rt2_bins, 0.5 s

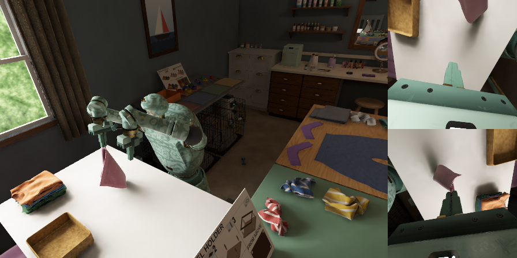R 543 -67 292, 17 5 -98, 99 0 17, 2. L 542 147 293, 18 -6 -98, -98 -1 -18, 0. Base. Camera 1054 935 920, -69 -54 -49, -59 81 -6

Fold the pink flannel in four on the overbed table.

0 122 107 77 137 143 104 252 139 111 91 121 144 105 169 128 128 128
